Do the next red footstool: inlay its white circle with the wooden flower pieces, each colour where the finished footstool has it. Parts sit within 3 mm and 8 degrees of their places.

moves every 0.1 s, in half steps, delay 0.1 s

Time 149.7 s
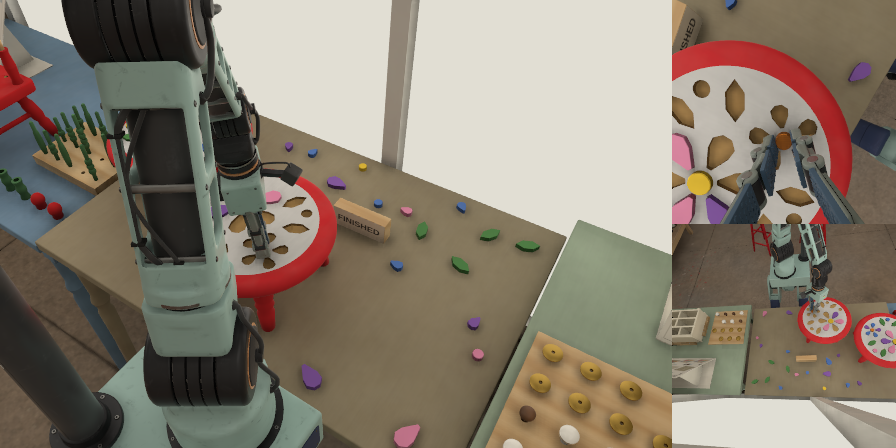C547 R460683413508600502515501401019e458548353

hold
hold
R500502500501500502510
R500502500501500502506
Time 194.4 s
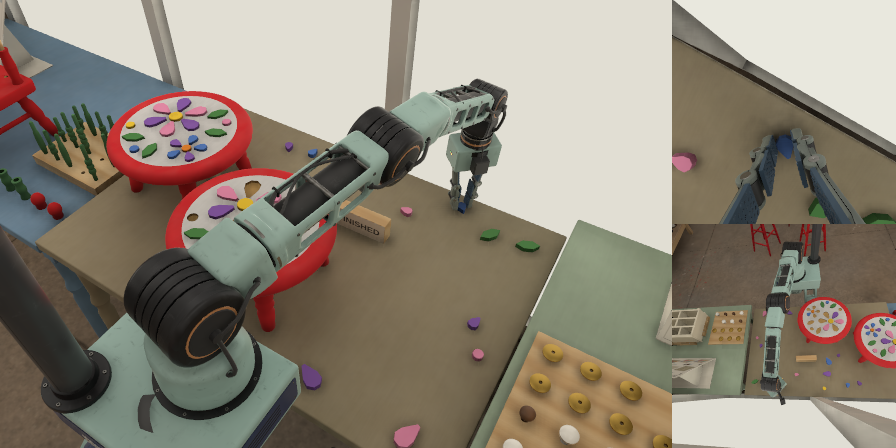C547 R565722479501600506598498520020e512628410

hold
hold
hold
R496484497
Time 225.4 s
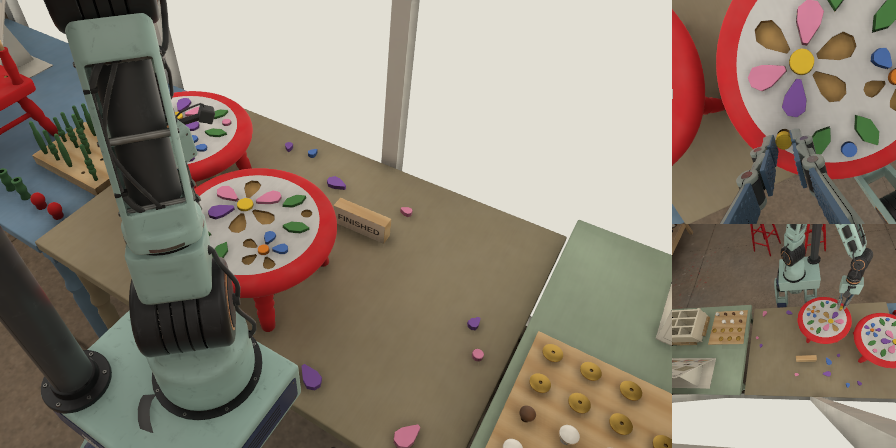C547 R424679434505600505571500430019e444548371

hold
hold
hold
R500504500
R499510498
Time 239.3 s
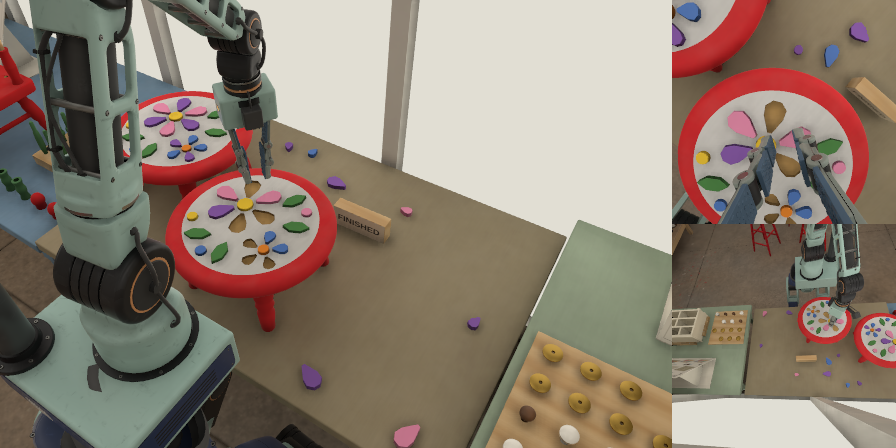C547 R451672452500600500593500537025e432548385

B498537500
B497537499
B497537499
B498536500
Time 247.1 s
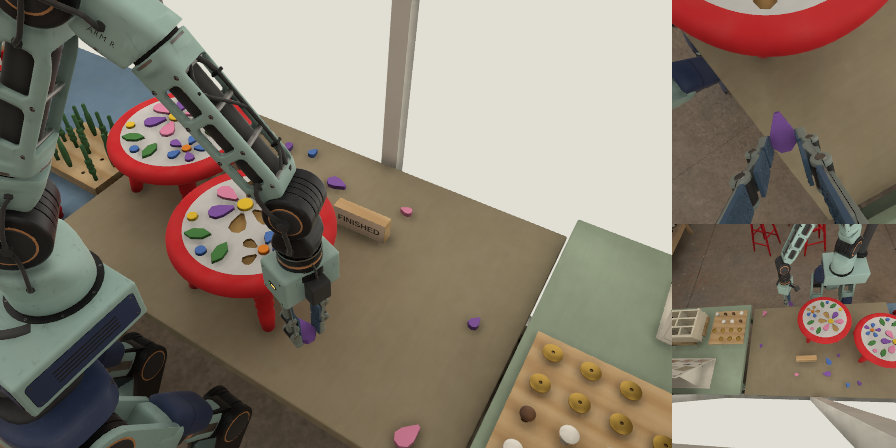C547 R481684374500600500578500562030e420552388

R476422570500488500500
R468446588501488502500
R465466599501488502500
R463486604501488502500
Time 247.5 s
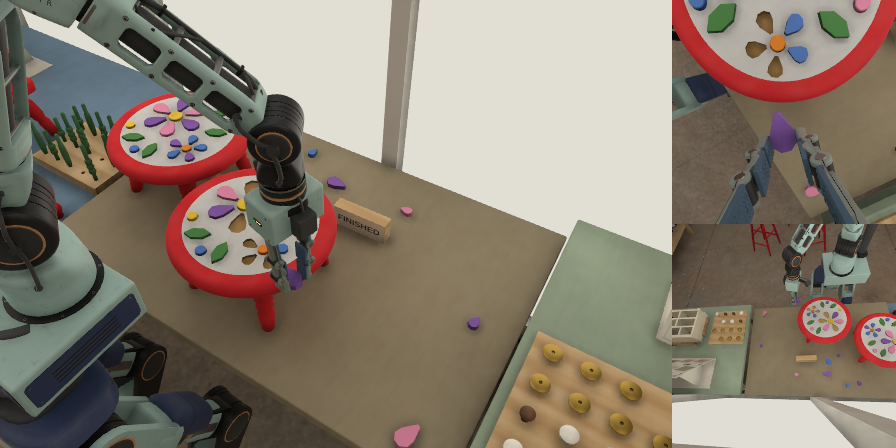C547 R475671393501600500572500569030e405547388

R461498605501488502500
R461504605501488502500
R461508605501488502500
R464516601503490501500
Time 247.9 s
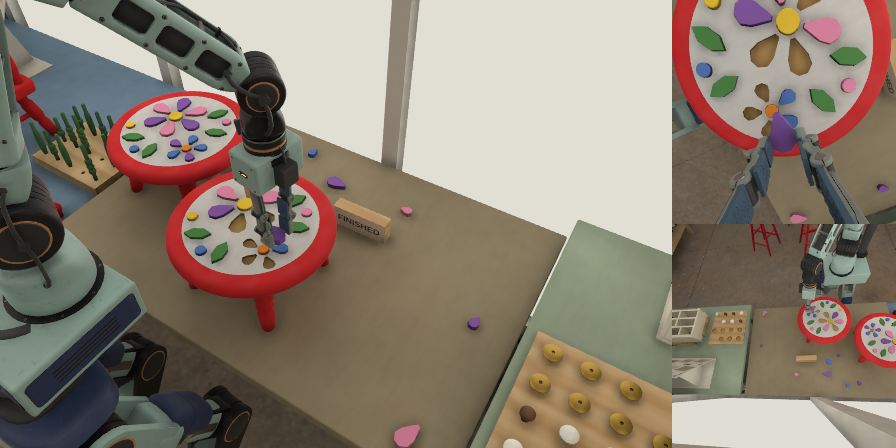C547 R466671416500600499566501575030e402547391

R468524592503490501500
R476528570502492499500
R484528545
R492522523503498501500
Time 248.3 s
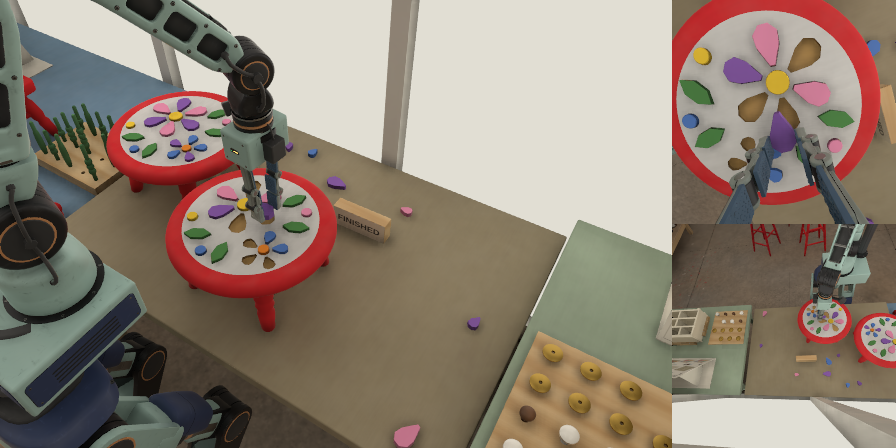C547 R461677431500600499561500579030e405548398

R497514506
hold
hold
hold
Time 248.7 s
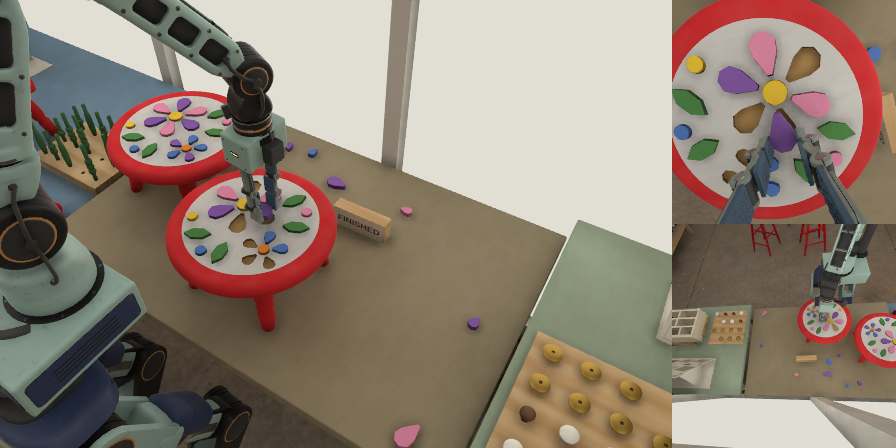C547 R460679432500600500561500579030e406549398

hold
R501506502
R503512505
R502514504
R501512502
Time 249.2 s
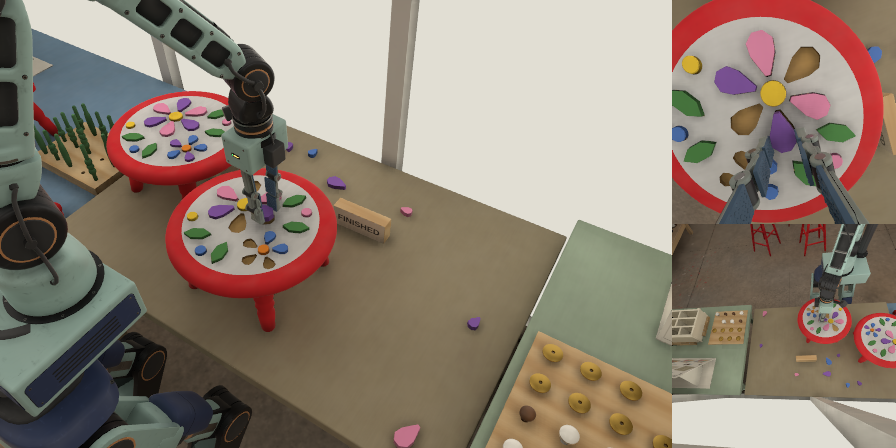C547 R461681433500600500561500579030e407549400

R500510500
R500510500
R500510500
R500508500
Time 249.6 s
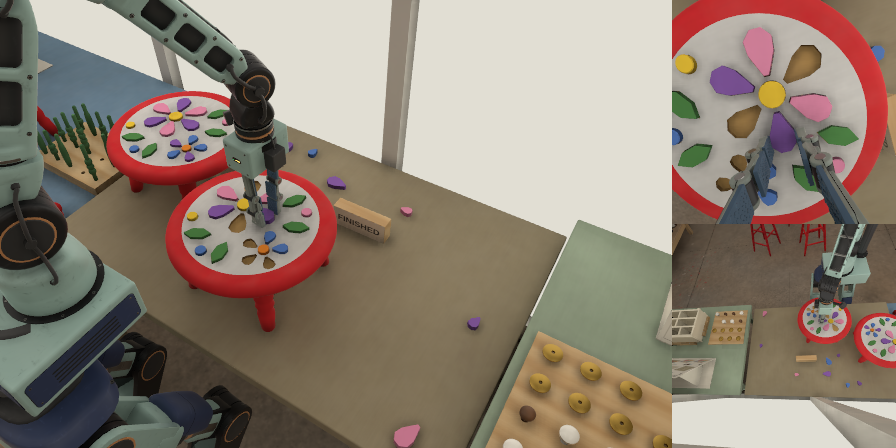C547 R461683433500600500561500579030e409550401

hold
R500502500
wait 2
R500502500500502500510
R500502500500502500506
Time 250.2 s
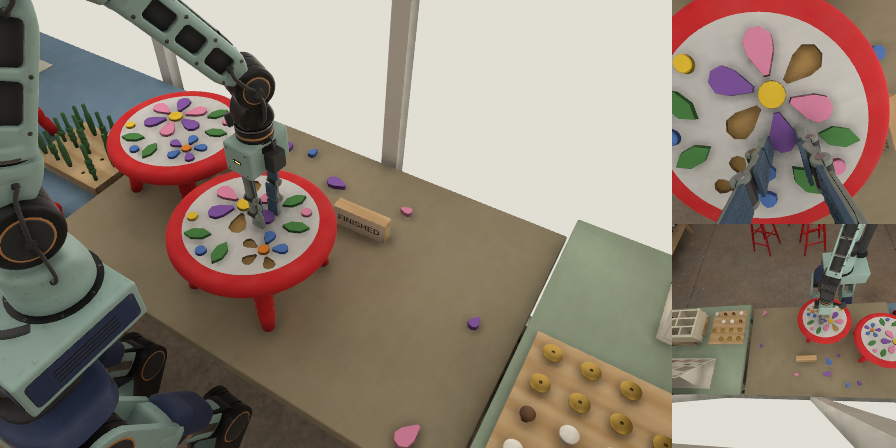C547 R461684433500600500561500579031e409550401

hold
hold
hold
hold
R501494502
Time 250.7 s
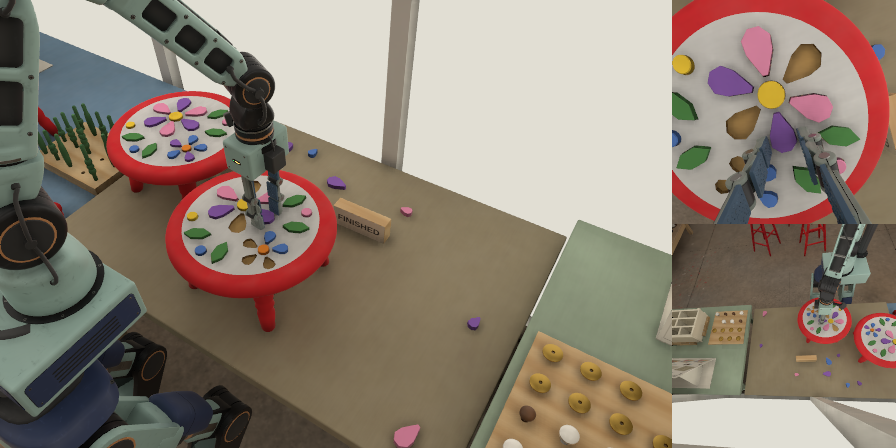C547 R461684433500600500562500579036e409550401

R504478507
R513466527500498500510
R524466553
R535476577
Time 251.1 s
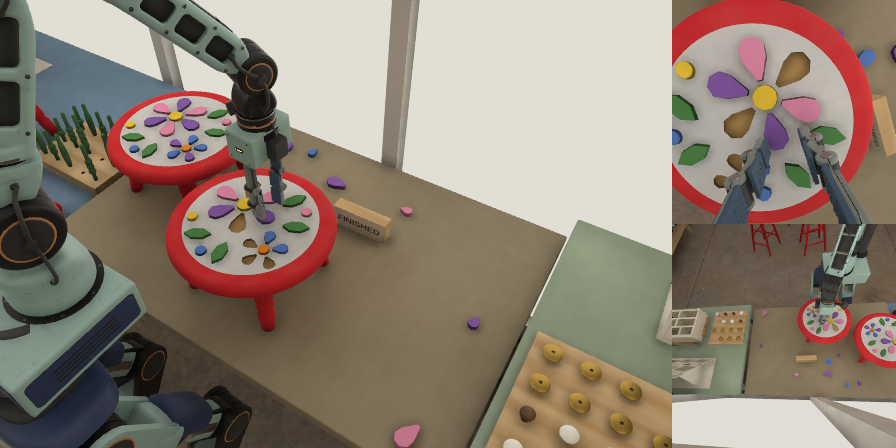C547 R463678439500600500561500579047e408550402

R542486594500498500500
R544494601
R545498603500498500500
R546500602
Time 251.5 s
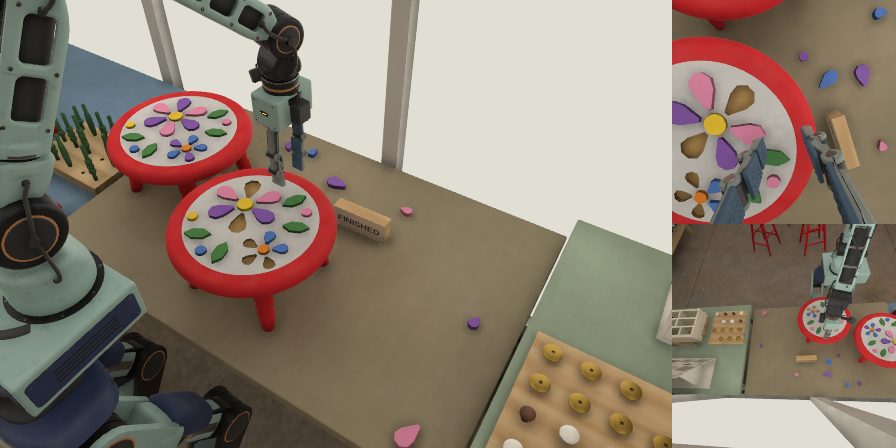C547 R473675460499600499560501580047e417557414

R547504604502496499500
R545514603e534558568
R543524600501498497500e534564568
R540540594e539572563
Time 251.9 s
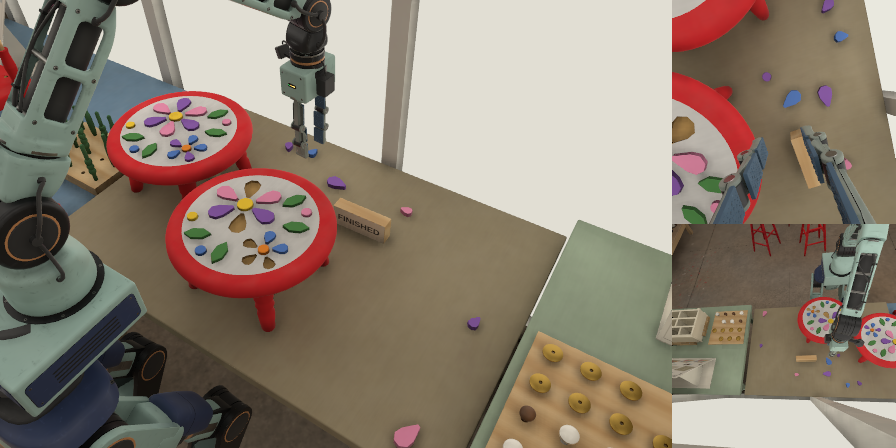C547 R483678483499600499558501581047e426570429

R538562582502498499500e539580559
R527582563504496498500
R518600542504496498500
R513604525
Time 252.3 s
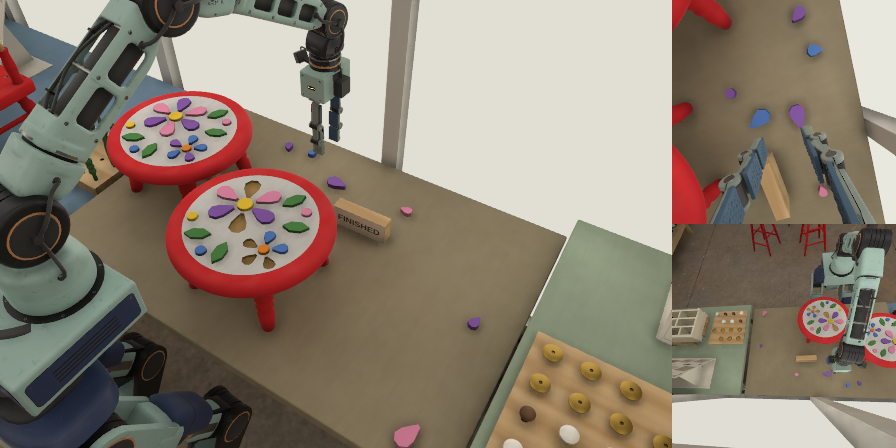C547 R489695497499600499556501583047e434588440

R510604515
R506592511502498499500
R504568507
R505542504
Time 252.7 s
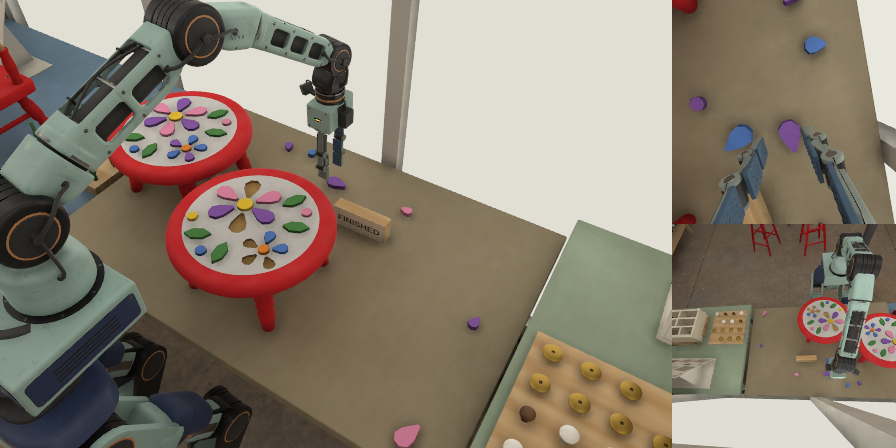C547 R490715500499600499555501583047e439601445

R501526502
R500512500
hold
hold
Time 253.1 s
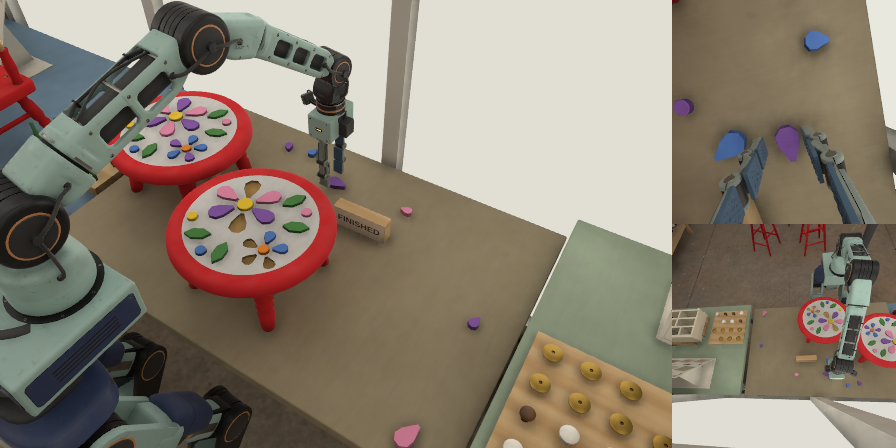C547 R490718500500600500556501583047e439603445

hold
hold
R500512504
R502522508
R501520506
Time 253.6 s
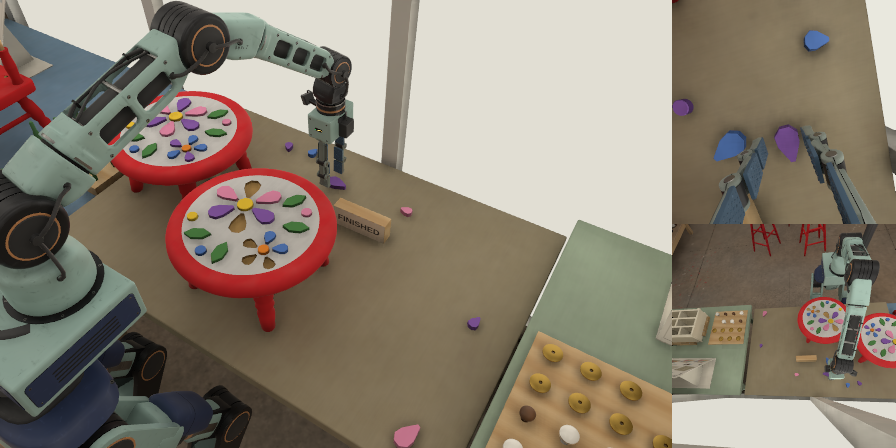C547 R490720501500600500556500583047e440605446

R500510500
hold
hold
hold
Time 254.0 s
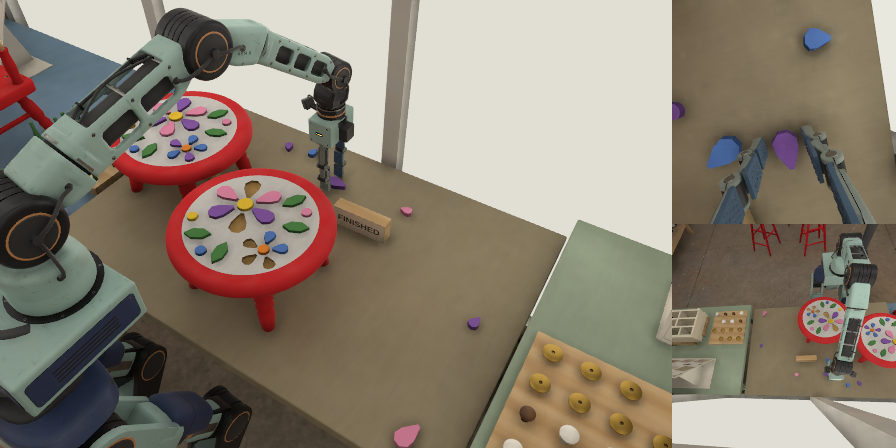C547 R491722501500600500555500583047e440606446

R500500500502500499460
R500500500502500499460
R500500500500500500460
R500502500498500501466
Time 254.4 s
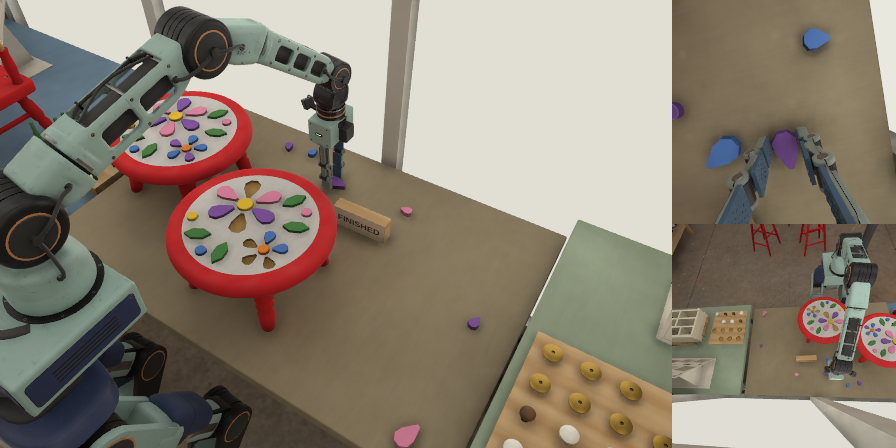C547 R491722501500600500556500583031e440606446

hold
hold
hold
hold
R498484496500502500500
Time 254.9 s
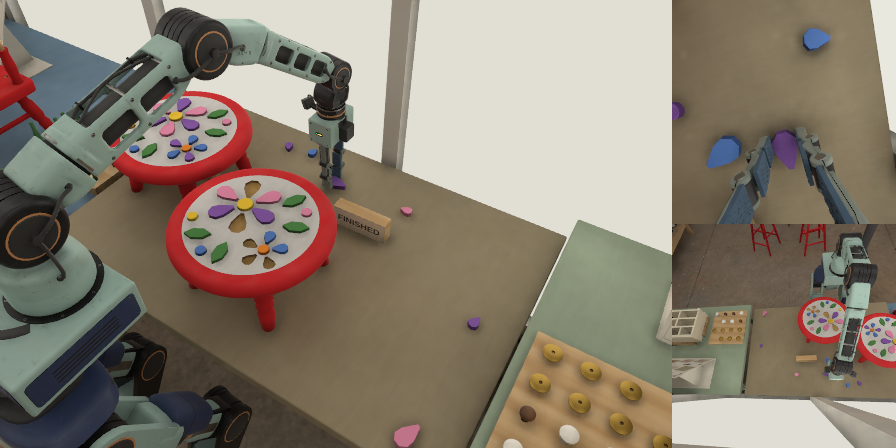C547 R491722501500600500555500583031e440606446

R493462492500504500500
R484432484500512500500
R477412474500520500500
R471402468500530500500e457414475
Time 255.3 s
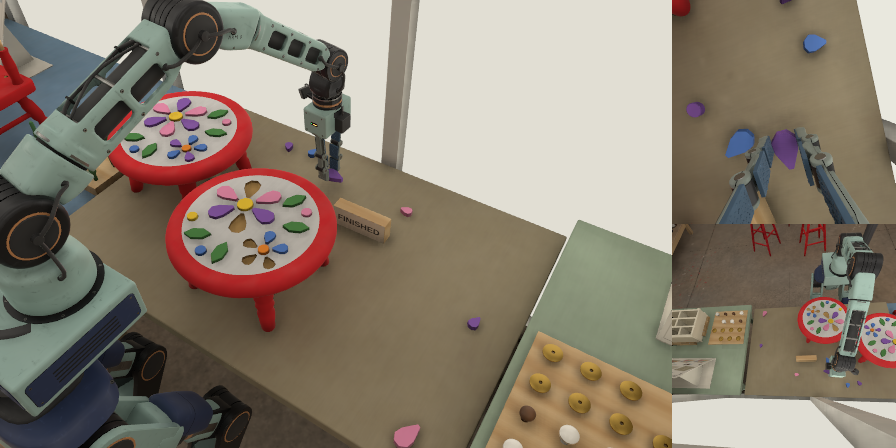C547 R488711499500600501561499579031e438598444

R469398464498538501500e452418474
R468398465498542501500e452424469
R468398463498544501500e451428465
R466406462497544504500e452438467
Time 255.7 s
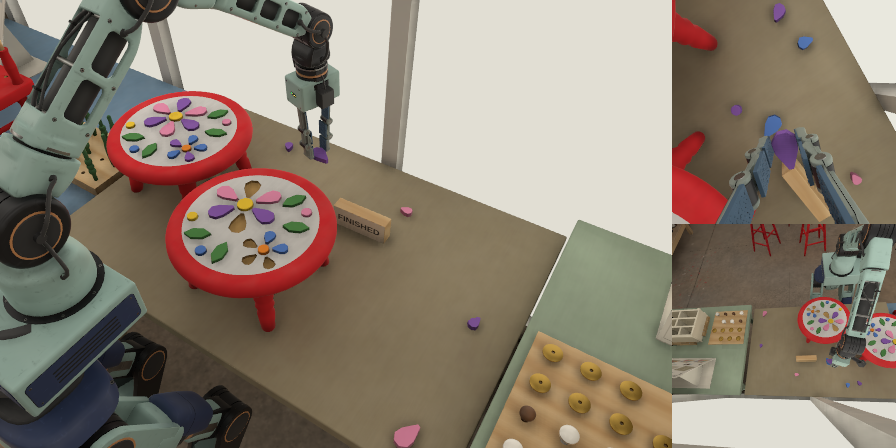C547 R480686490501600501584498555031e424575435

R466418462497544504500
R459446454498544501500
R452478444498542501500
R441498432498542501500
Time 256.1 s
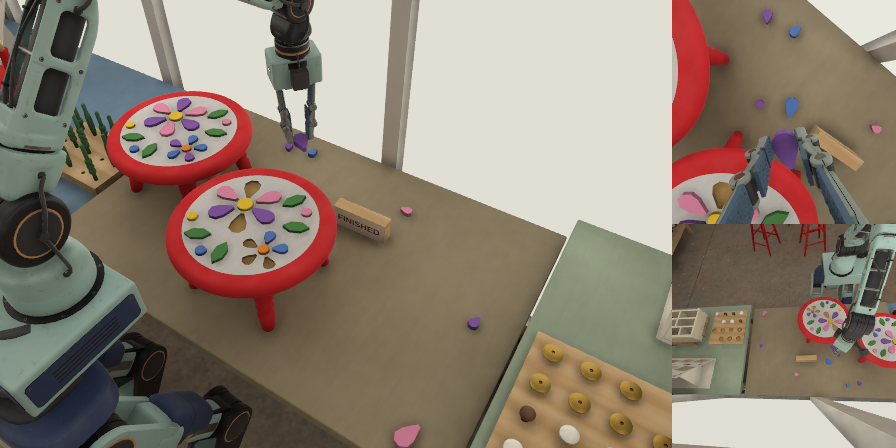C547 R471674480501600501597499525031e414563427

R430506422498542501500
R429510420498540501500
R434510424498536501500
R448512442498528501500
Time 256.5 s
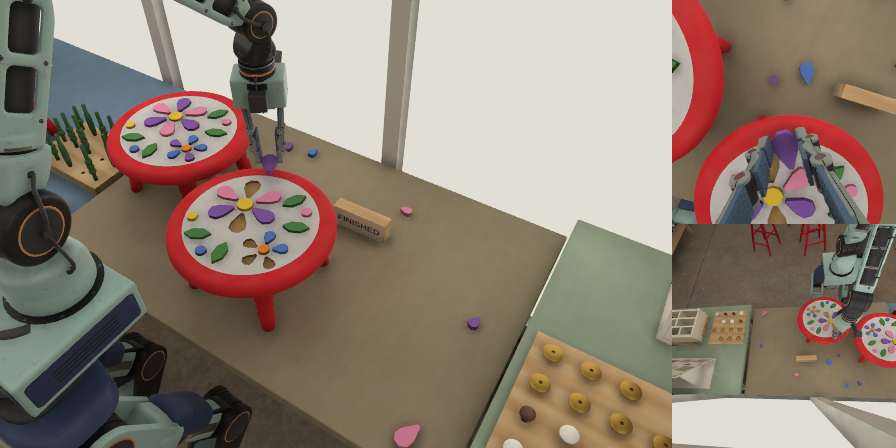C547 R456676462501600500600499494031e403553415

R463512461499518503500
R482514480499510503500
R496512493
hold
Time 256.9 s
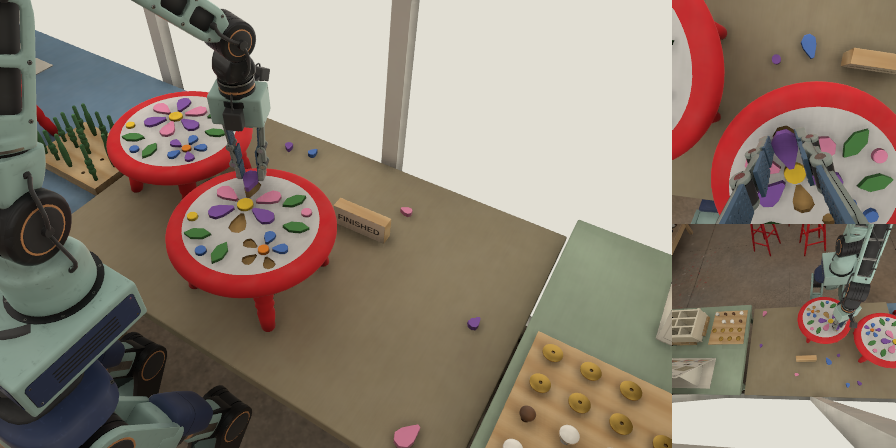C547 R451679457500600500599500485031e401552412

hold
hold
hold
R498506501
R498512501
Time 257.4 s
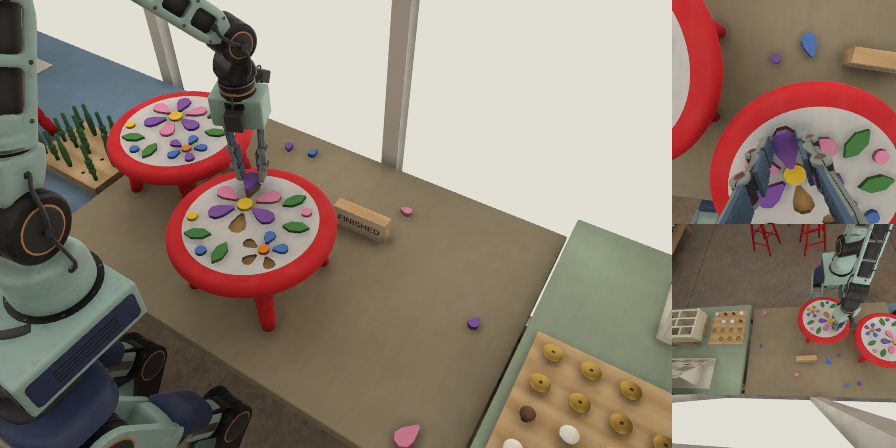C547 R451679457500600500599500485031e401552413

R501514502
R500512500
R500510500
R500510500
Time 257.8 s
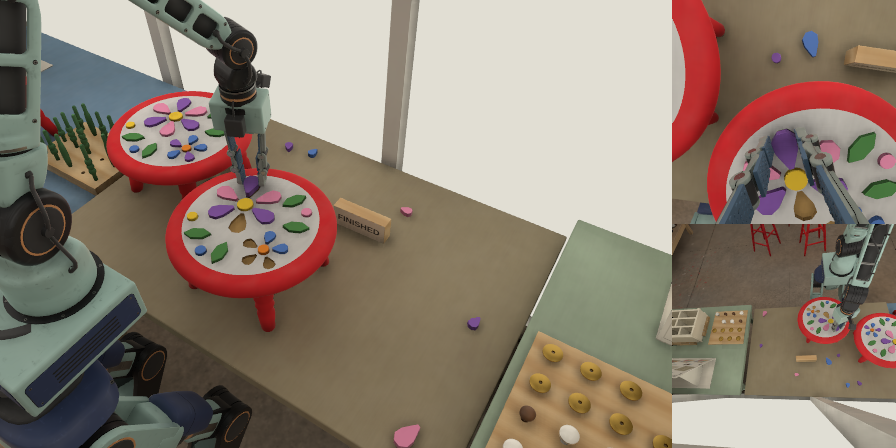C547 R451682457500600500599500485031e402553414

R500510500
R500510500
hold
hold
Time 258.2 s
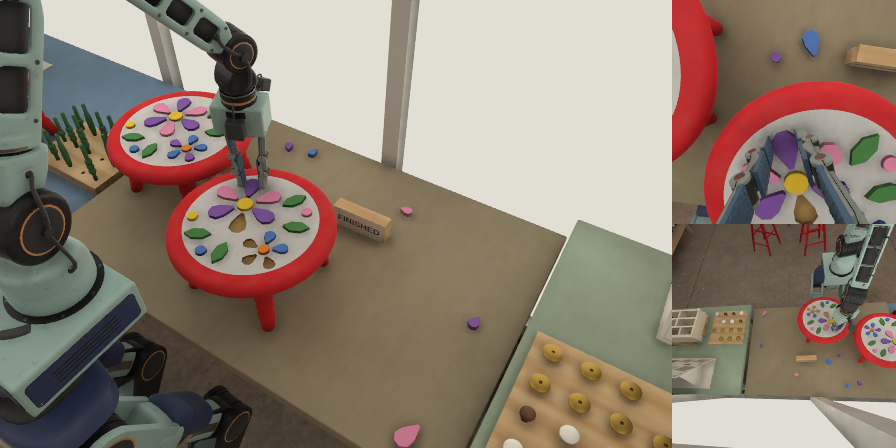C547 R451683457500600500599500485031e403553415

R500502500500500500510
R500502500500500500506
R500502500
hold
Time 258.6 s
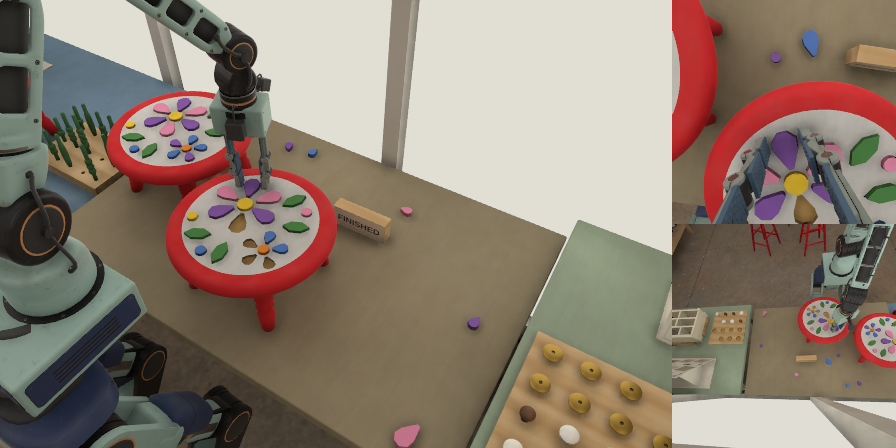C547 R451684457500600500599500485037e403553415

R503494496
R507480492500502500500
R519468472500504500510
R535466442500504500500
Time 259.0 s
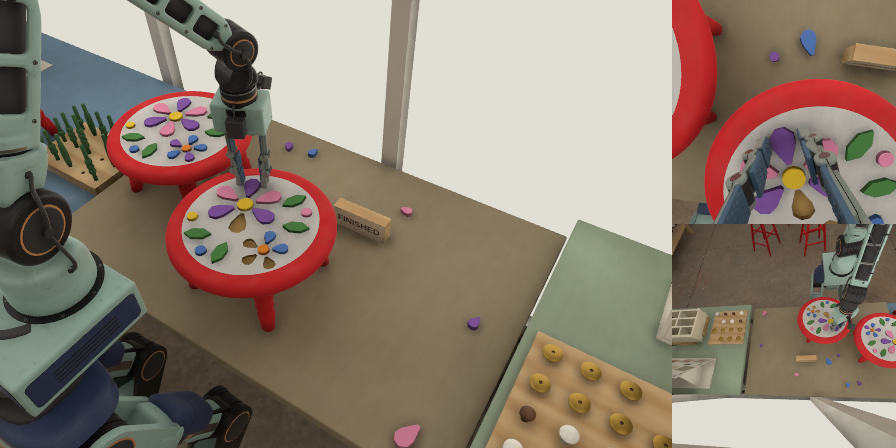C547 R453680454500600500599500484037e402552412

R547476420500506500500
R553486410500510500500
R556492406498514501500
R558496405497518499500
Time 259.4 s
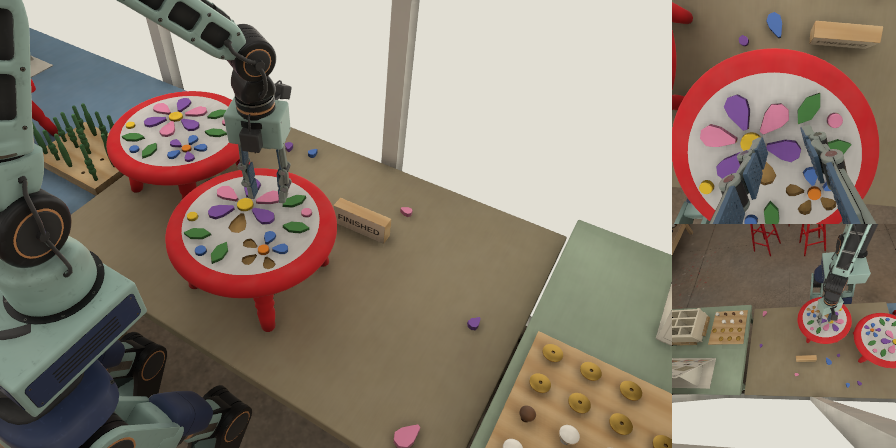C547 R464676435500600500597500477047e404550404

R558496405499518498500
R557498403500520500500
R558500405498520501500
R559500407497518499500e532510501
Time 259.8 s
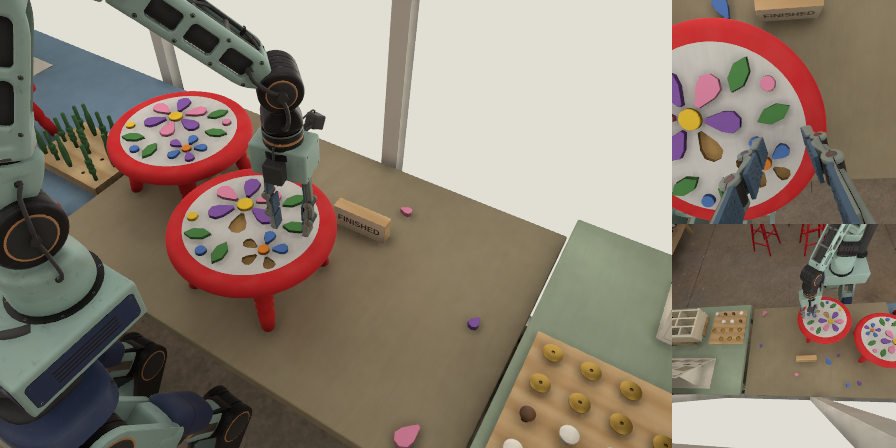C547 R477675414499600501593501463047e410550401

R558500405499518498500e537512501
R558502405499520498500
R558506405499520498500
R556512406499520498500
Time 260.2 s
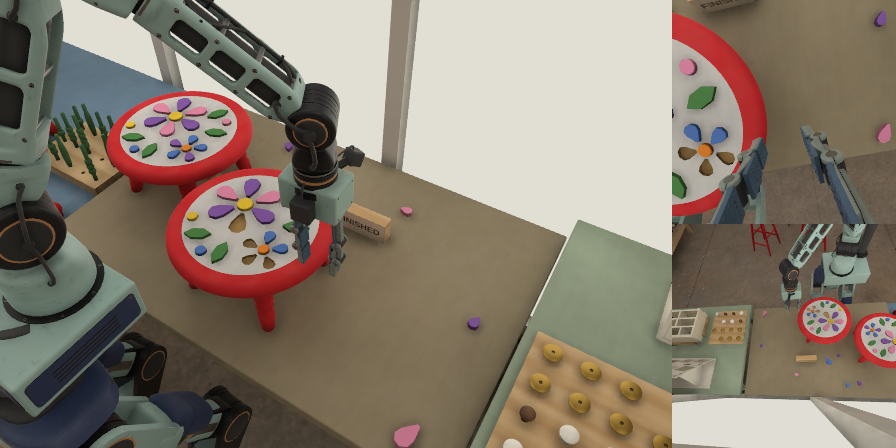C547 R490676393500600501586500449047e420554400

R556516406499520498500
R557522408497518499500
R555530409497518499500
R553538412500520500500
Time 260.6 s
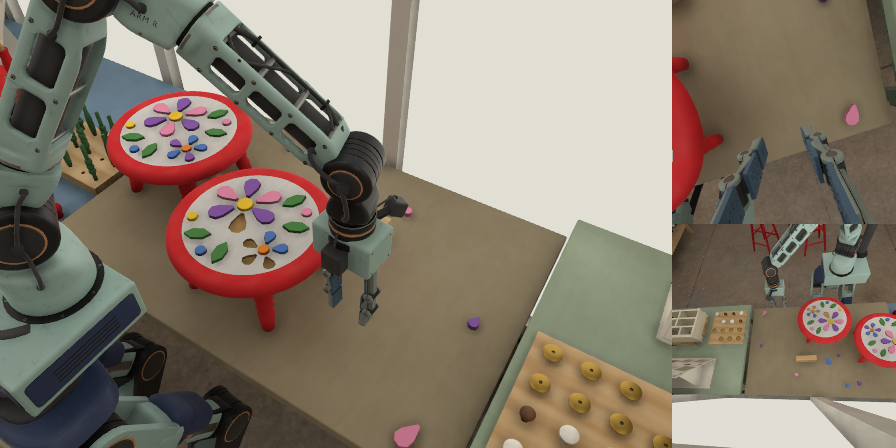C547 R502681372499600500578500437047e434561396

R550548416499520498500
R548562421499520498500
R543574433499518498500
R537584442499518498500e562566476
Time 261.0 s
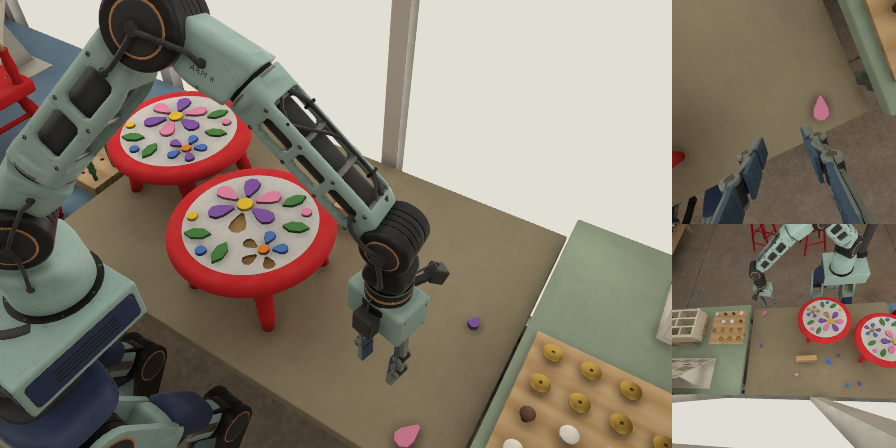C547 R513694355499600500568501426047e451574389

R531588449498516496500e556566477
R529588453498512496500e550566471
R525574462499510498500e539558472
R518556474e528546480
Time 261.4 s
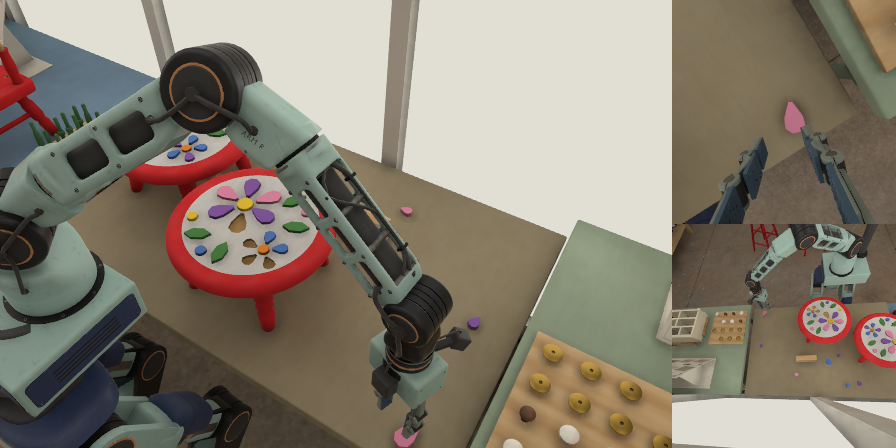C547 R519711345499600500560501420047e460586385

R511536487501504497500e515528490
R504522495e507514496
R502510499499500498500e502502499
hold
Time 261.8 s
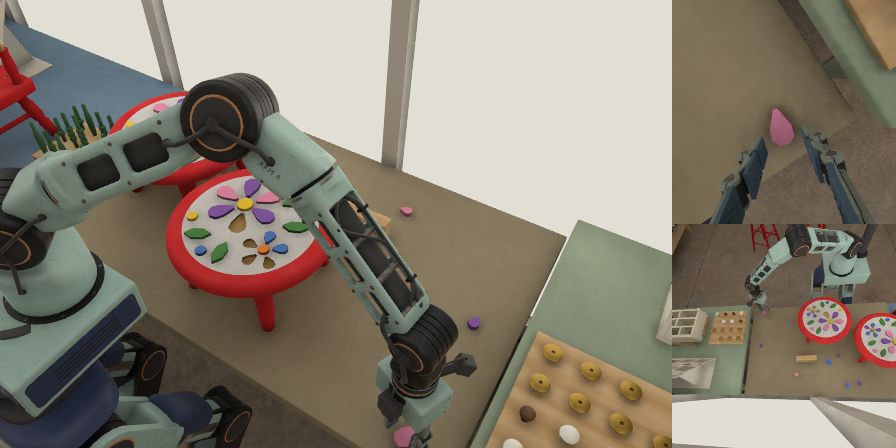C547 R521718342500600500558500419047e465593381

hold
hold
R498512501
R499524503
R501520502
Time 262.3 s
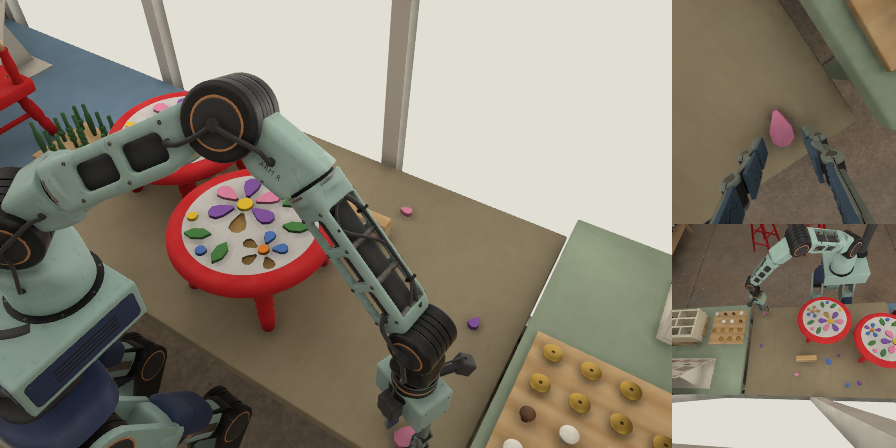C547 R521719342500600500558500419047e465594381

R500510500
hold
hold
hold
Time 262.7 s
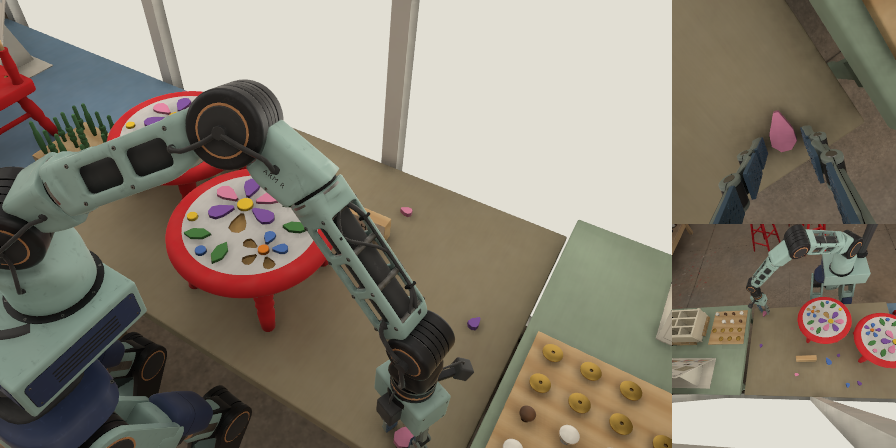C547 R521722342500600500558500419047e466595381

R501500502500500500460
R500500500500500500460
R500500500500500500460
R500500500500500500460
hold
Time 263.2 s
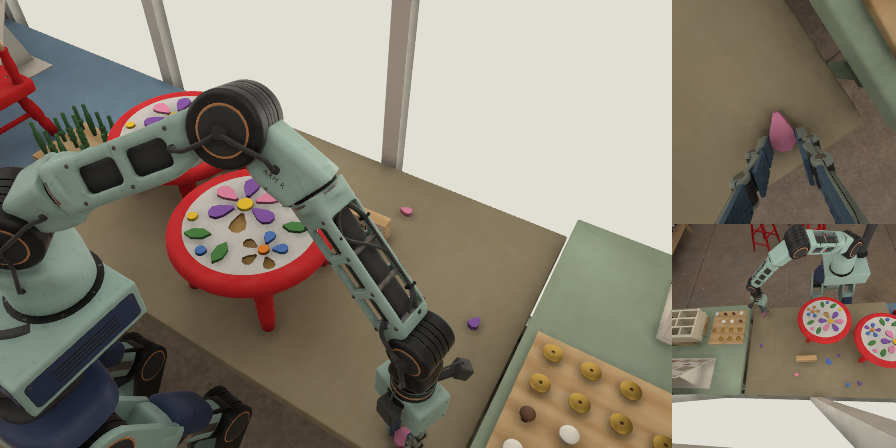C547 R521722343500600500558500419031e466596381

hold
hold
hold
R496484502
R494464506
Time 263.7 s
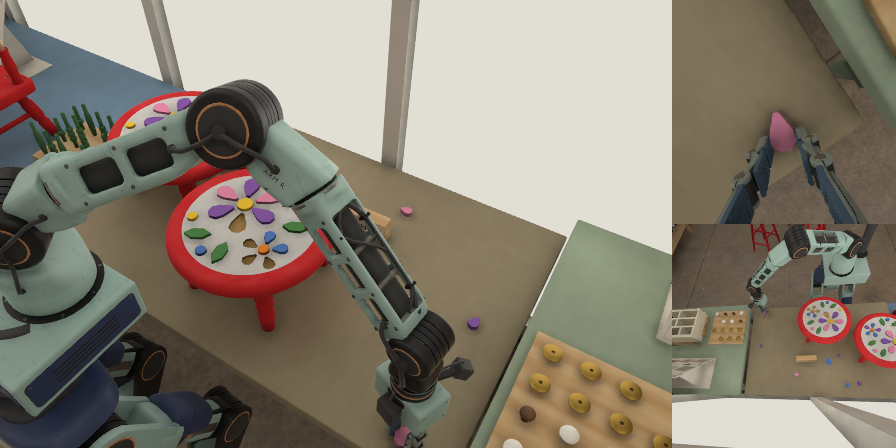C547 R520722343500600500558500419030e465594381

R486438517500496500500
R476420527500492500500
R471408534500490500500
R468404538499486503500
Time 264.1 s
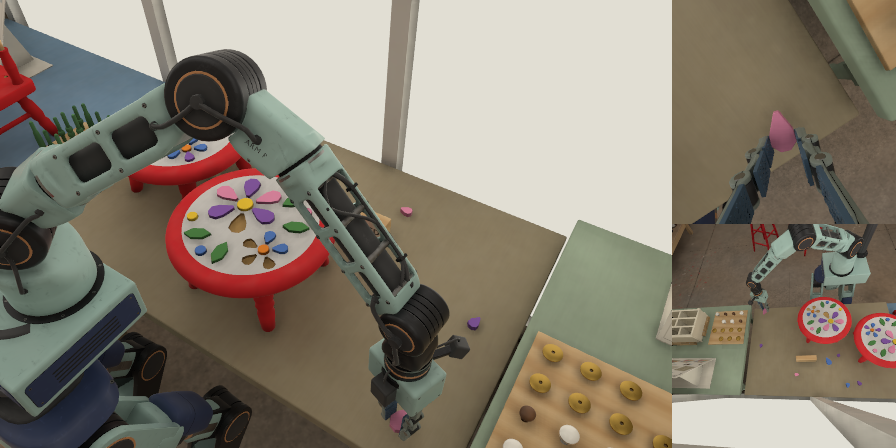C547 R517707347501600500562499421030e456580386

R465408540499482503500e442438531
R460414544501480502500
R452424553501480502500
R445434562499480503500
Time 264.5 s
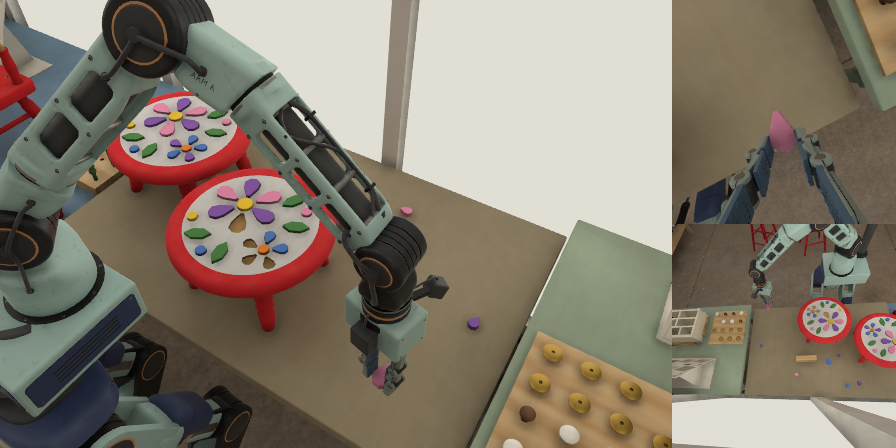C547 R508687356502600500572499430030e441566391

R438448570499478503500
R436460575502478504500
R434470579502478504500
R431480578501480502500
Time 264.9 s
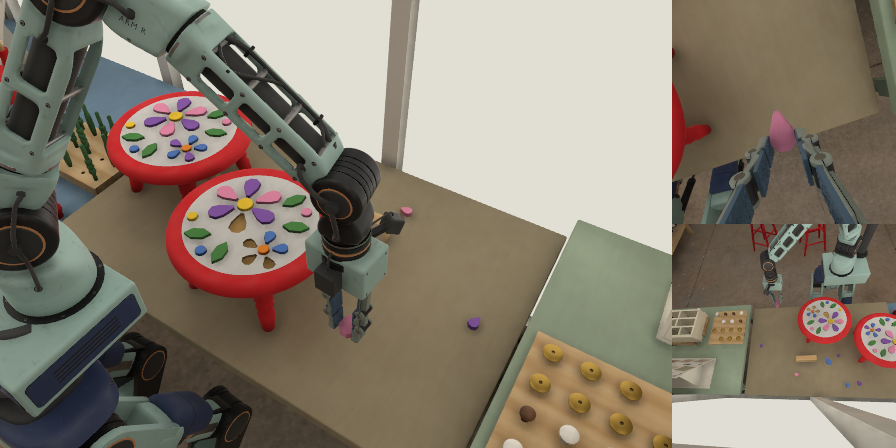C547 R495676372501600500582499443030e424555395

R428488582501480502500
R430492581501478502500
R428496582499478503500
R428500582499478503500
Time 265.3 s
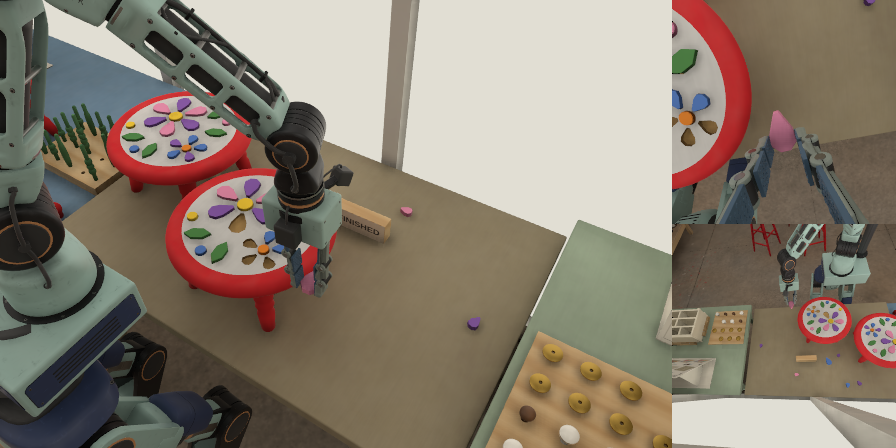C547 R479674390501600500590499457030e408549393

R430502581501478502500
R430502581501480502500
R428502582501480502500
R429504579501480502500
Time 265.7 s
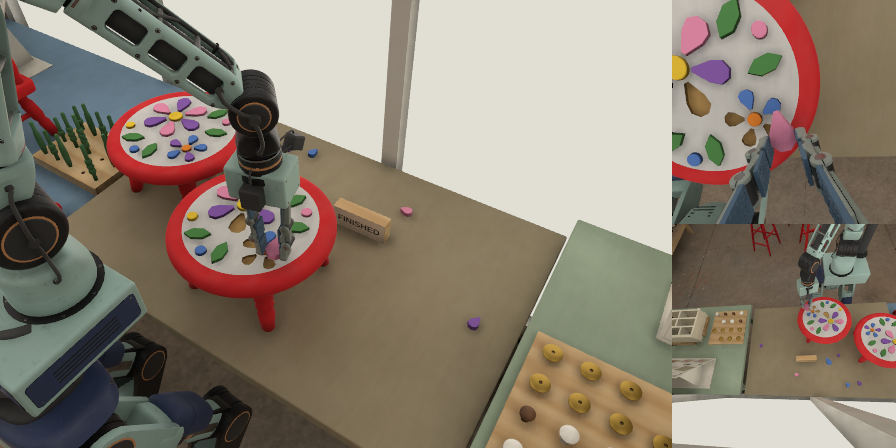C547 R463674408501600499596499472030e398546391

R432506576503484501500
R440508569503488501500
R456516553501490502500
R471520534501492502500
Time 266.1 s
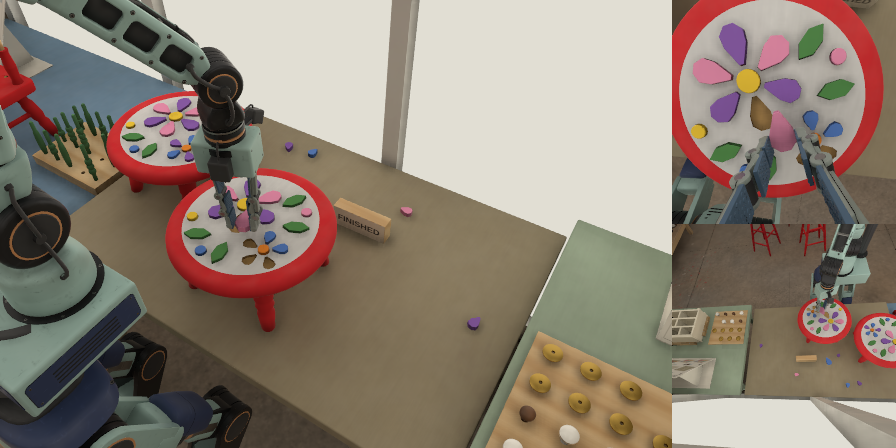C547 R450675423501600499599499483030e395546390

R486518517
R497512504
R502506499
R502502499
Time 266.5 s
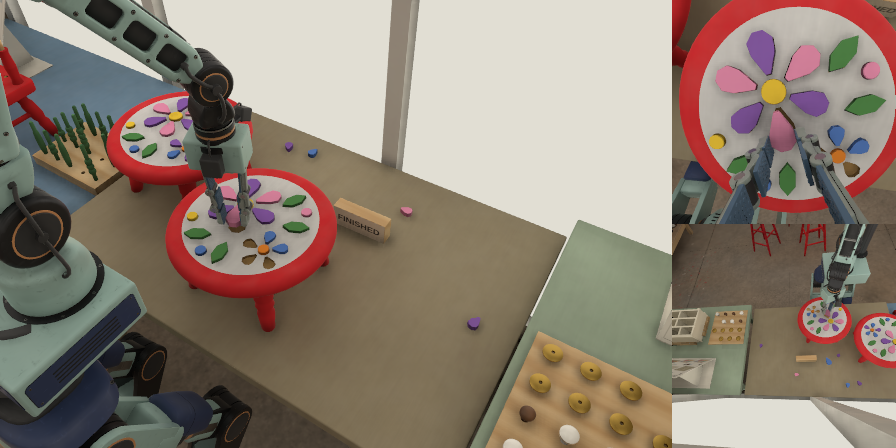C547 R447679427500600500599500486030e396546393

hold
R500500500
hold
R500504500
R502510499
R502512499
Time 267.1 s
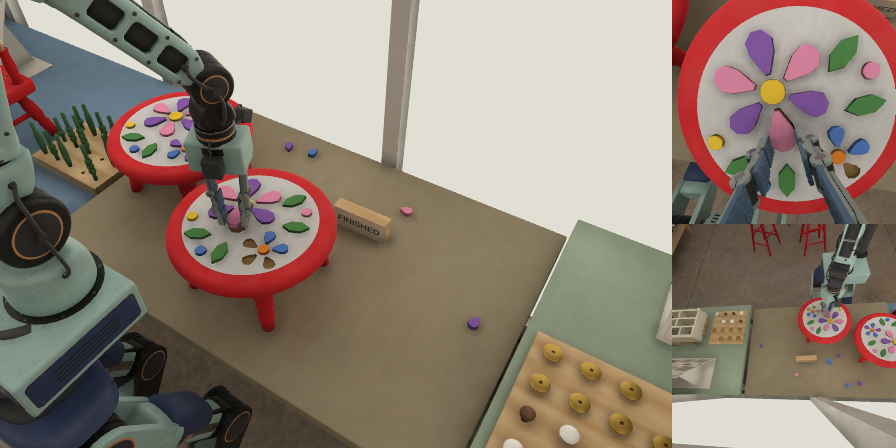C547 R447680427500600500599500486030e397546394

R500512500
R498510501
R500510500
R500508500
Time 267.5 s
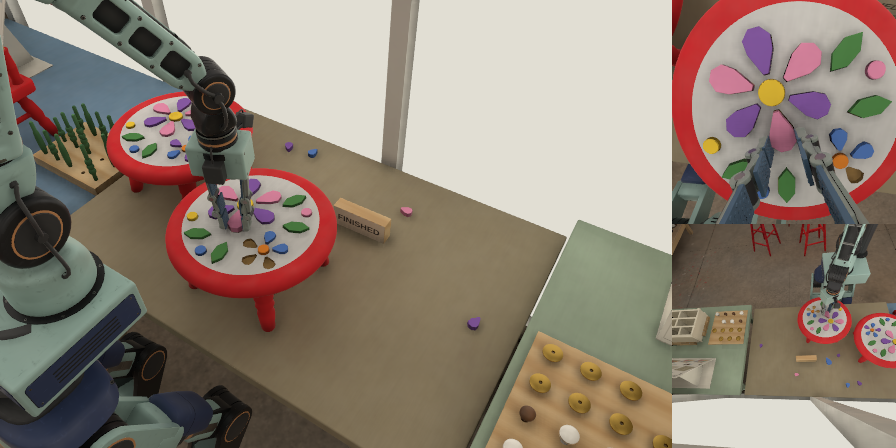C547 R447683427500600500599500486030e398547396

R500508500
hold
hold
R500502500500500500510
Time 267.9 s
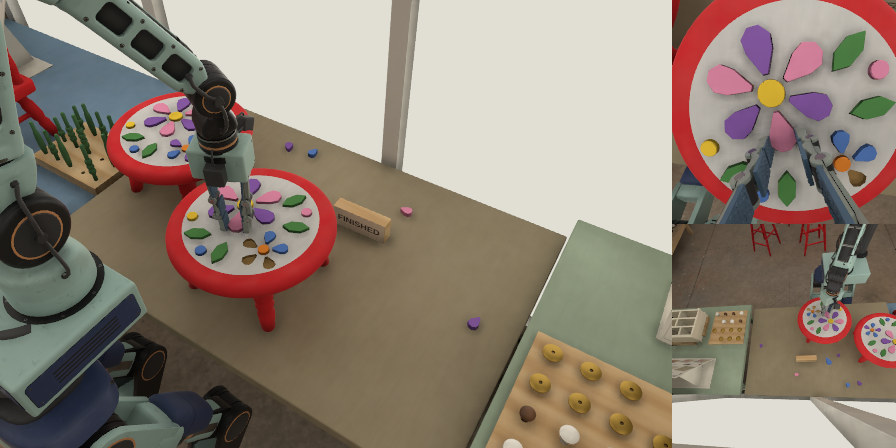C547 R447684427500600500599500486030e398547396

R500502500500500500506
hold
hold
R500500500
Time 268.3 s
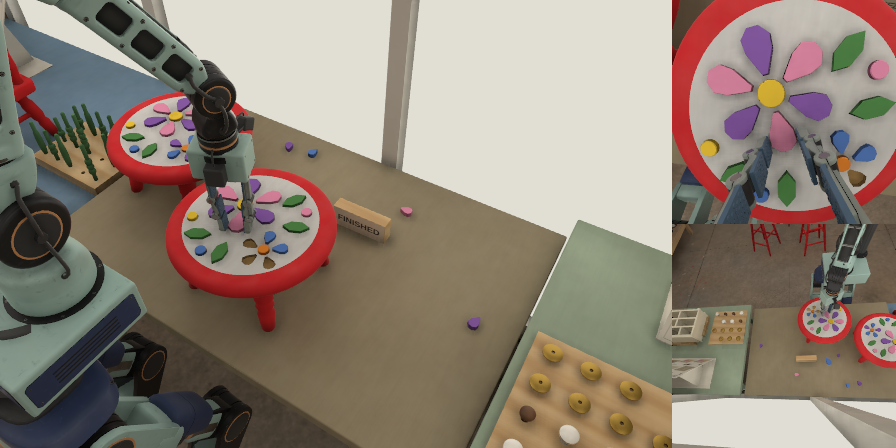C547 R447684427500600500599500486036e398547396

R501488506
R504472516500502500500
R512466543500504500500
R522470574500506500500
